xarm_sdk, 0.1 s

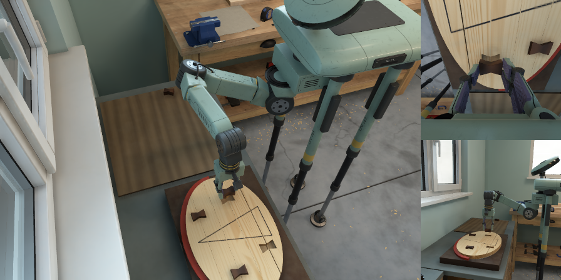R 533 295 119, -1 0 -100, 100 4 -1, 45. Base. Camera 777 874 1097, -20 -62 -76, -96 29 1
arm.set_servo_cartesian([532.9, 295.2, 119.4, -179.6, 0.1, 92.2])
arm.set_gripper_position(317)
base.move(0.0, 0.0, 0.0)

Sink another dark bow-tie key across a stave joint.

arm.set_servo_cartesian([533.2, 296.2, 105.4, -179.6, -0.2, 92.2])
arm.set_gripper_position(248)
base.move(0.3, 0.0, 0.0)
